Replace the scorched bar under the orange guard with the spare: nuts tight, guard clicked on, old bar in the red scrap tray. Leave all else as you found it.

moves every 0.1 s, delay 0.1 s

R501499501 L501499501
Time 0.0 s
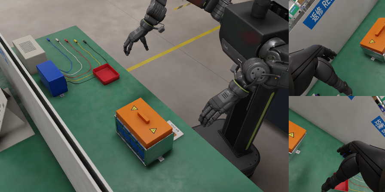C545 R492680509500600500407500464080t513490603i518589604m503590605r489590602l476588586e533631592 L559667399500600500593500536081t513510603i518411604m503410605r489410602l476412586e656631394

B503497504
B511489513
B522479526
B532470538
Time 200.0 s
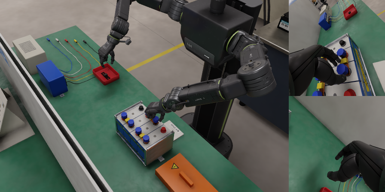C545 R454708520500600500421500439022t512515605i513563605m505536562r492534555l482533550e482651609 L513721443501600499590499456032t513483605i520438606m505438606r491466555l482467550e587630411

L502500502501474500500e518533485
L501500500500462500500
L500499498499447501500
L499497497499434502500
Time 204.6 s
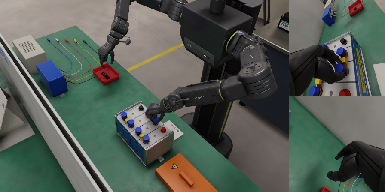C545 R454708520500600500421500439022t512515605i513563605m505536562r492534555l482533550e482651609 L514723443501600499587498451020t513477604i521444605m505445605r492464547l482465543e591638407

L501500500501557500500
L501500500502566500500
L501500501503572500500
L501500501503575500500e452523513
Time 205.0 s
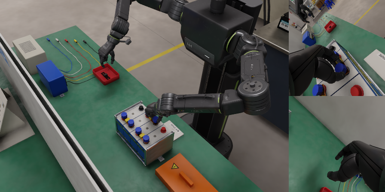C545 R454708520500600500421500439022t512515605i513563605m505536562r492534555l482533550e482651609 L514723443501600498540497409020t514477604i521444605m505445605r492464547l482465543e588654406

L501500502503576499500e443507522
L501500502502576499500e434486530
L501500502501573499500e428461542
L501499501500553499500e443457539
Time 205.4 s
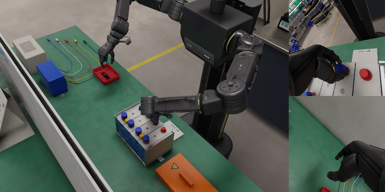C545 R454708519500600500421500439022t512515605i513563605m505536562r492534555l482533550e482651608 L514723443499600500461500408020t514477604i521445605m505446605r492464547l482465543e570652413

L501498500500531499500t499485496m500505499
L501498499499513499500
L502499499
hold
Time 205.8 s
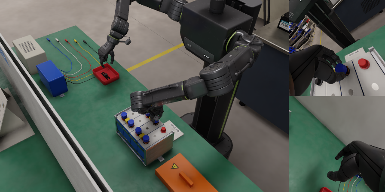C545 R454708520500600500421500439022t512515605i513563605m505536562r492534555l482533550e482651609 L514723443500600500438500421020t513477604i521444605m505445605r492464547l482465543e562645420

hold
L501499500500500500500t500488497i499506499m500504498
L501498500500496500500t500496499i500502499m500502499
L502496500500477500500t500501500i500499500m500499500
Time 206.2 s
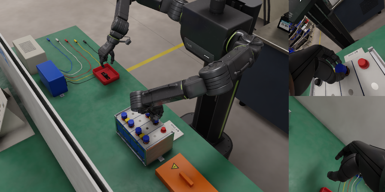C545 R454708520500600500421500439022t512515605i513563605m505536562r492534555l482533550e482651609 L513723443500600500439500421021t513478604i521444605m505445605r492464547l482465543e561645420

L502494501500455501500t500502500i500499500m500499500e537509474
L502495500500438501500t500502500i500498500m500498500e555519465
L502496499500429501500t500502500i500497500m500497500e563521465
L502497499501426501500t501503500i500496500m500494500r500500501l500500501e562512472
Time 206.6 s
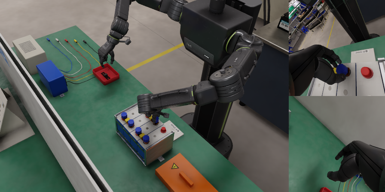C545 R454708520500600500421500439022t512515605i513563605m505536562r492534555l482533550e482651609 L514722443500600498489498401026t513481605i521442605m505442605r492464547l482465543e575648411

L501497500501425501500t500503500i499497500m500496500r500501504l501502502
L500498500501426501500t500502500r500501503l500501504e546485488
L500498501501429502500r500501505l500501503
L500497502502441503500i500499500r500501504
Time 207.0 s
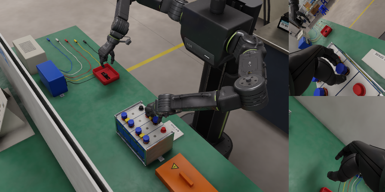C545 R454708520500600500421500439022t512515605i513563605m505536562r492534555l482533550e482651609 L514722442502600497564496423032t513483605i520439605m505438605r492465551l482467546e590644406

L501496503502456503500r500501504l500500501
L502497503502467502500r500500502l500500501e484454519
L503498502502473500500e492478510
L502499502502476500500r500500501l500500501
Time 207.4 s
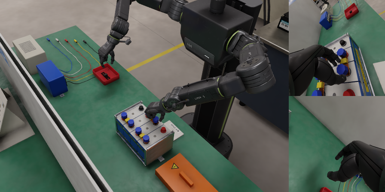C545 R454708520500600500421500439022t512515605i513563605m505536562r492534555l482533550e482651609 L514721443501600499590499457032t513483605i520438605m505438605r492466555l482467548e587630411

L501499501501476501500l501500501
L501500500500468501500l501500502e521545482
L500499499499452501500
L500498498499437501500
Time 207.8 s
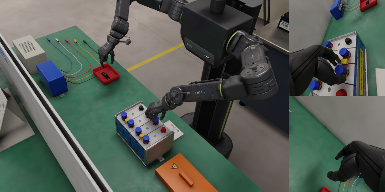C545 R454708520500600500421500439022t512515605i513563605m505536562r492534555l482533550e482651609 L514722444503600500599497488032t513483605i520438605m505438605r492466556l482467549e592641406

L499497497499428502500e475529501
L499496499499425503500e454509512
L499497500499425502500e436486525
L499498501498425501500e425466540
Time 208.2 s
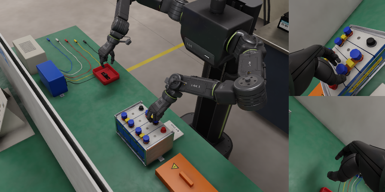C545 R454708520500600500421500439022t512515605i513563605m505536562r492534555l482533550e482651608 L514722443501600502578498562032t513483605i520438605m505438605r492466556l482467550e582646408

L500498500498424500500e423452554
L501499499497424500500e429452562
L502499499497424500500e440461562
L502500499497424499500e449473560
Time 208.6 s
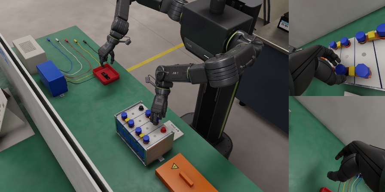C545 R454708520500600500421500439022t512515605i513563605m505536562r492534555l482533550e482651609 L514722443500600502509498600032t513483605i520438605m505438605r492466556l482467550e560633425

L502502499498423499500e458481556
L501502500499436500500e469490543
L500500501499458501500
L500499501500479501500
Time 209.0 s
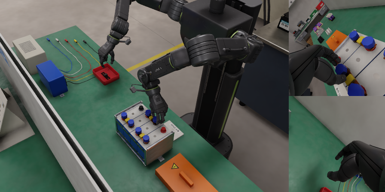C545 R454708520500600500421500439022t512515605i513563605m505536562r492534555l482533550e482651608 L514723443500600500442500581032t513483605i520438605m505438605r492466556l482467550e549628439

hold
hold
L501500500500499500500
hold
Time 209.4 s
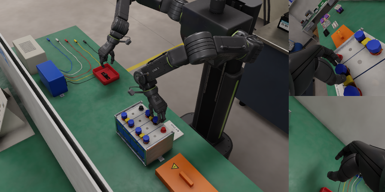C545 R454708520500600500421500439022t512515605i513563605m505536562r492534555l482533550e482651608 L514723443500600500436500577032t513483605i520438605m505438605r492466556l482467550e549628440

hold
L501499500t500494500i500504500m500505500
hold
Li500505500m500505500
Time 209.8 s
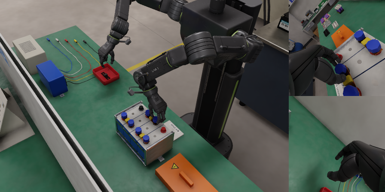C545 R454708520500600500421500439022t512515605i513563605m505536562r492534555l482533550e482651609 L514723443500600500436500577026t513480605i520441605m505442606r492466556l482467550e549628440

Lt500495500i500504500m500501500
Lt500498500i500505500
Lt500495499i499502500m500504499
Lt501490497i499504499m500507498r500500498l500500498
hold
L501500500500512500500r500500497
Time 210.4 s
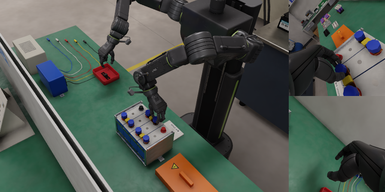C545 R454708520500600500421500439022t512515605i513563605m505536562r492534555l482533550e482651609 L514723443500600500436500577021t513477604i520443605m505443606r492466554l482467548e549628440

L501500499500534500500l501500498
L501500499500554500500t501490497r500500498
L502499500500567500500t500490497m500506497r500500498l500500498e521488481
L502500500500573499500t499488497i499503499r500500498l500500498e532501462
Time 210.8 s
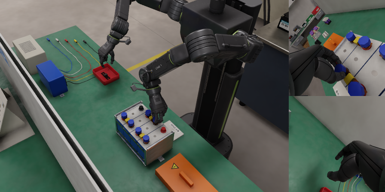C545 R454708520500600500421500439022t512515605i513563605m505536562r492534555l482533550e482651609 L513723443500600500476500597020t515477604i520445605m505444605r492466552l483467546e552624439

L502499500500575500500t499487496i499504498m500506497r500500498e539506454
L502500500501575500500t498486496i499504499r500500498l500500498e549515446
L502499501501575501500i500503499m500506498r500500498e561525441
L502499501500575501500r500499498l500499499e573539438
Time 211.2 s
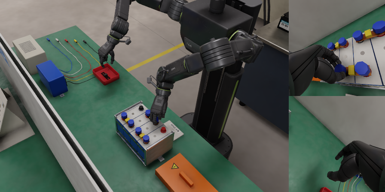C545 R454708520500600500421500439022t512515605i513563605m505536562r492534555l482533550e482651608 L513723443502600501554498584019t515477604i519445605m505444605r492467549l482467544e565628423

L502499500500576501500e577546445
L502499499499576502500e576544456
L502500498500576502500e562532471
L502500498500569502500t498487496r499499499l500499499e537509487
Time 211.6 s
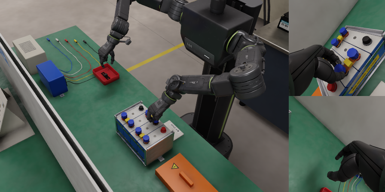C545 R454708519500600500421500439022t512515605i513563605m505536562r492534555l482533550e482651609 L514723444503600500598497517019t514476604i520445605m505443605r492466548l482466544e587640408

L501500498501557503500
L500499498501545503500e494476508
L498499497501536503500e495489504
L497499498500534502500
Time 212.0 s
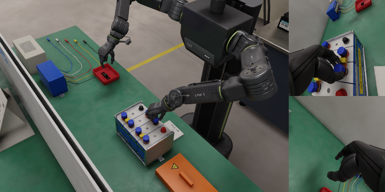C545 R454708520500600500421500439022t512515605i513563605m505536562r492534555l482533550e482651609 L514723444502600500592498461019t513476604i520445604m505443605r491465547l482465543e590636408

L498500498500543501500e509552488
L499500499501554500500
L500499499502565500500
L500499499503571500500e471542504
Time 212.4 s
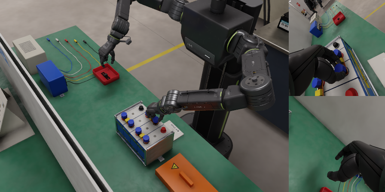C545 R455707520500600500421500439022t512515605i513563605m505536562r492534555l482533550e482651608 L514723443502600497561497421019t515476604i520444605m505444605r491465547l482465543e591651405

L500499500503574500500t495487496i499504499r500499499e455525512
L500499501503575500500e445511518
Re500499500 L499499502503576500500e436492527
L499500503503575499500e428467540
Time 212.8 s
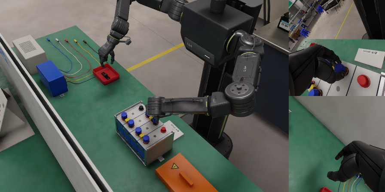C545 R454708519500600500421500439022t512515605i513563605m505536562r492534555l482533550e482651608 L514723443500600498485498401019t514476604i520444605m505443605r491464547l482465543e577656410

L499499502502558499500e440460539
L499498502500535499500
hold
hold
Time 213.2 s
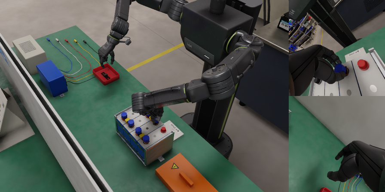C545 R454708520500600500421500439022t512515605i513563605m505536562r492534555l482533550e482651608 L514723443500600500440499420019t514476604i520445604m505444605r491464547l482465543e563646419

hold
L500499502t495487496
Lt495489497i500503500m500505499
Lt498495499i500501500m500502500
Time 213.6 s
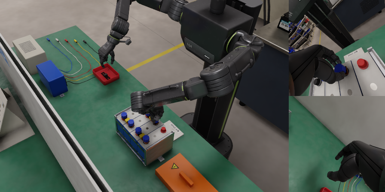C545 R454708519500600500421500439022t512515605i513563605m505536562r492534555l482533550e482651609 L514723443500600499438499421019t514476604i520445605m505444605r491464547l482465543e562645419

L500498502501498500500t500501500i500499500m500500499
L500496502501482500500t500501500m500499500
L500495501501459500500t500502500i500498500m500498500e530507479
L501495500500440500500t499502500i500498500m500497500e551515468
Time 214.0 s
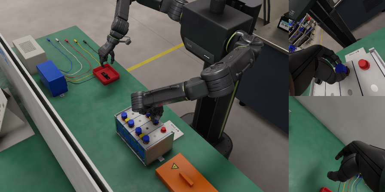C545 R454708520500600500421500439022t512515605i513563605m505536562r492534555l482533550e482651609 L513722443500600499451499413024t514479604i520443605m505442605r491464547l482465543e565645417

L502496500501430500500t500502500i500497500m500497500e561518466
L502497499501426501500t500502500i500498500
L502497499501425501500i500499500e557499479
L501497500501427501500r500500501l500500501
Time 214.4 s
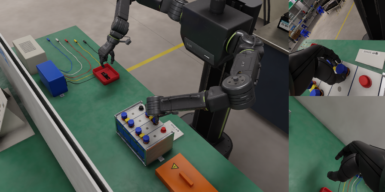C545 R454708520500600500421500439022t512515605i513563605m505536562r492534555l482533550e482651609 L514722443501600498526498403029t514481604i520440605m505440605r491464547l482465543e583648408

L500498501501429502500t499501500i500499500m500499500r500501503l500501503e531472496
L500498502501439502500
L500497503502453503500r500500503l500500502
L502497503502465502500r500500503l500500502e485452519
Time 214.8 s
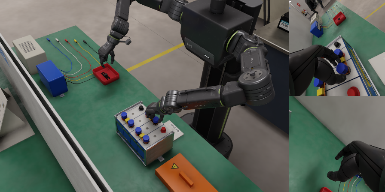C545 R454708520500600500421500439022t512515605i513563605m505536562r492534555l482533550e482651609 L513722443501600498582498442030t513482604i520439605m505439605r491465550l482466545e589637408

L503497503502472501500t499501500r500500503e493475510
L503498502502475500500l501502503
L502499502501476501500i500499500r500500502
L501500500500470501500l501501502
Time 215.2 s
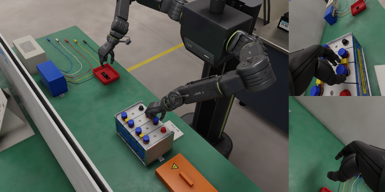C545 R454708520500600500421500439022t512515605i513563605m505536562r492534555l482533550e482651608 L514722444501600500595499468031t513483604i520439605m505439605r492465553l482467548e589633409

L500499499500455501500r500500501
L499498498500440501500r500500501l500500501
L498497498499430502500l500500501e477532500
L498497499499425503500r500501501e456516510
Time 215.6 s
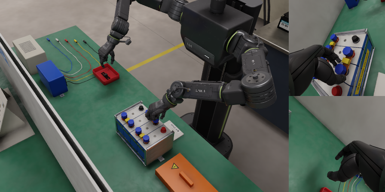C545 R454708520500600500421500439022t512515605i513563605m505536562r492534555l482533550e482651608 L514722443503600501597497522032t513483604i520438605m505439605r492465554l482467549e590646406

L499498500499424502500e439494522
L500499501499425502500e427471537
L500498500498425501500e423454552
L501498499497425500500e428450561
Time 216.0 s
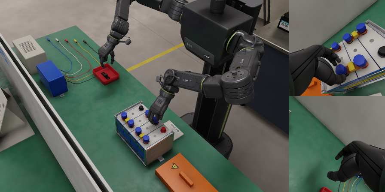C545 R454708520500600500421500439022t512515605i513563605m505536562r492534555l482533550e482651608 L513722444500600503551498586032t513483604i520438605m505439605r492466555l482467550e571641414

L502498499497424499500e438458563
L502500499498423499500e449472559
L502501499498423500500e459484551
L501502500499432500500e469493540
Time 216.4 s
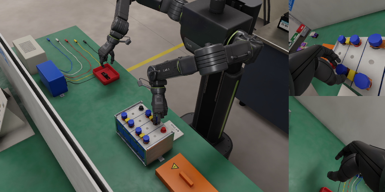C545 R454708520500600500421500439022t512515605i513563605m505536562r492534555l482533550e482651608 L514723443500600501472500596032t513483604i520438605m505439605r492466555l482467550e554630432

L500501501500454500500
L499500501500475500500
hold
hold
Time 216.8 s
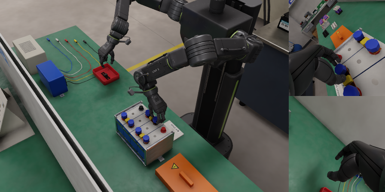C545 R454708520500600500421500439022t512515605i513563605m505536562r492534555l482533550e482651608 L513723443500600500436500577032t513483604i520438605m505439605r492466555l482467550e549630438

hold
hold
Lt500496500i500504500m500504500
Lt500495500m500505500
Lt500495500i500504500
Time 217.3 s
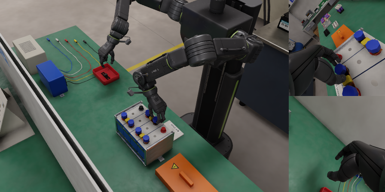C545 R454708520500600500421500439022t512515605i513563605m505536562r492534555l482533550e482651609 L513723443500600500436500577028t513481604i520440605m505440605r492466555l482467550e549630439

L502499500t500496500i499504500m500505500
Lt500501500i500504500m501500500
Lt500501500i500504500m500499500
Lt500494499i500501500m500503499
Lt501488497i499503499m500506498r500500498l500500498
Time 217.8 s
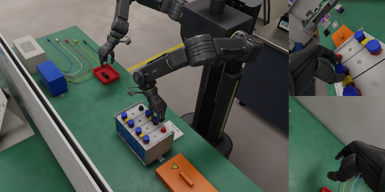C545 R454708520500600500421500439022t512515605i513563605m505536562r492534555l482533550e482651609 L514723443500600500436500577023t513479605i520444605m505443605r492466555l482467550e549630439

Lt501490498l501500498
Li499504499r500500498
L501500500500509500500t500490498i499505499r500500498l501499498e499494505
L501500500500530500500m500506498r500500498
L501500500500551500500r500500498l500500498
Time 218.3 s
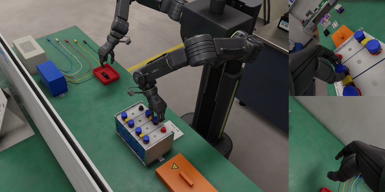C545 R454708520500600500421500439022t512515605i513563605m505536562r492534555l482533550e482651608 L513723443500600500439500579021t513477604i520444605m505443605r492466552l483467547e549628439

L502500500500566500500t501490497r500500498l500500498e519486486
L502500500500573500500t501488497i499506499r500500498e530497467
L502500500500575500500t502486496i499506498m499506498r500500498l500500498e539506454
L501500500501576500500t501485496r500499498e547512448
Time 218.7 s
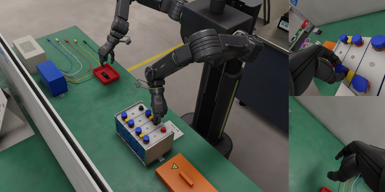C545 R454708520500600500421500439022t512515605i513563605m505536562r492534555l482533550e482651608 L514723443501600500504500600021t513478605i520445605m505444605r492466550l482467545e557625432

L501500501501576500500l500499498e558523442
L501500502500576501500r500499498e570535439
L502500501500576501500e578544443
L502500500500575502500e575543455
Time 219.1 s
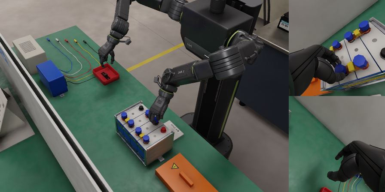C545 R454708520500600500421500439022t512515605i513563605m505536562r492534555l482533550e482651608 L514723444502600501576498565021t512478604i519444605m504444605r492465548l482466543e576634414

L502500499500573501500e562533470
L502500499500569502500r499499499l500499500e542516484
L501500500501558502500
L501500500501547503500e497479506
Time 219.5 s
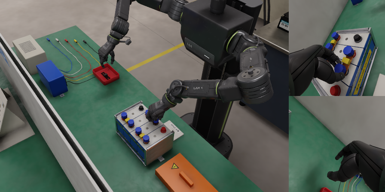C545 R454708520500600500421500439022t512515605i513563605m505536562r492534555l482533550e482651609 L514723444503600499600497492020t512477604i519444605m504443605r491464547l482465543e591640407

L499499499501537502500t501487496m501508497e491486506
L498499498501532502500
L498500499501537501500e510542489
L500500499501549501500
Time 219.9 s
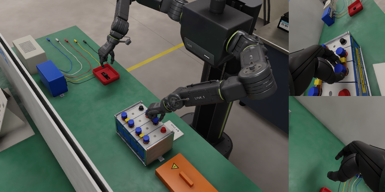C545 R454708520500600500421500439022t512515605i513563605m505536562r492534555l482533550e482651609 L514723443501600499587498451021t512478604i520444605m505444604r491464547l482465543e591640407

L501500499501561500500t500485496i500505499m500505499
L501500500502570500500
L501500501503575500500e459532510
L501500501503576500500e448518517
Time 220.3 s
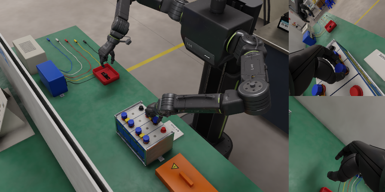C545 R454708520500600500421500439022t512515605i513563605m505536562r492534555l482533550e482651608 L514723443501600497541497409020t513477604i520444605m505444605r491464547l482465543e587655406

Re499499498 L501500501502577499500e439502524
L501500503502577499500e428473537
L501500502501569499500e428451547
L501499500500547499500
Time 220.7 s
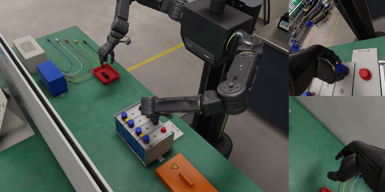C545 R454708519500600500421500439022t512515605i513563605m505536562r492534555l482533550e482651608 L514723443499600500460500408020t513478604i520445605m505445605r491464547l482465543e567650415

L501498499e469473526
hold
hold
hold
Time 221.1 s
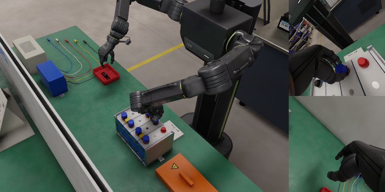C545 R454708520500600500421500439022t512515605i513563605m505536562r492534555l482533550e482651609 L514723443500600500435500424020t513478604i520445605m505445605r491464547l482465543e560643421

hold
Lt499491498i499503499m500503499
L501498500500496500500t500499500i500501500m500501500
L501496500500477500500t500501500i500499500m500499500e517506486
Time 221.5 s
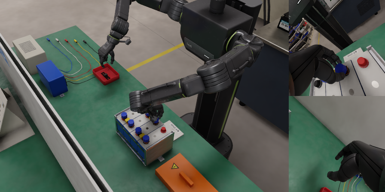C545 R454708520500600500421500439022t512515605i513563605m505536562r492534555l482533550e482651609 L514723443500600500434500425021t513478605i520444605m505445605r491464547l482465543e560643421

L501494500500455500500t500502500i500499500m500499500e537513472
L502495500500437500500t500502500i500498500m500498500e556523462
L503496499500428500500t500502500i500497500m500497500e564521463
L502497499500425501500t501503500i500496500m500496500e563512470
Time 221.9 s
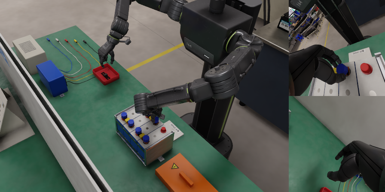C545 R454708520500600500421500439022t512515605i513563605m505536562r492534555l482533550e482651609 L513722443500600499475499403026t513481605i520442605m505443605r491464547l482465543e574648412

L501497499501424501500m500496500r500500501
L500498500501424502500t500502500i500499500m500498500l500500501e550487486
L500498501501427502500m500499500r500501503l500502502
L500497503502439503500i500499500m500499500l501503503e511457506
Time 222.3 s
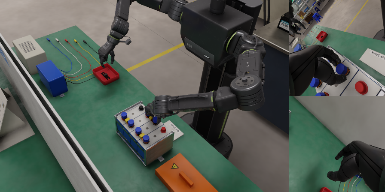C545 R454708520500600500421500439022t512515605i513563605m505536562r492534555l482533550e482651609 L514722442502600497554497416032t513483605i520439605m505439605r491464548l481465543e589645406

L501497503502453503500l501502504e493449515
L502497503502465502500r501502503e485455518
L503498503502471501500r501502503
L502498503502474500500r500502503l500500501
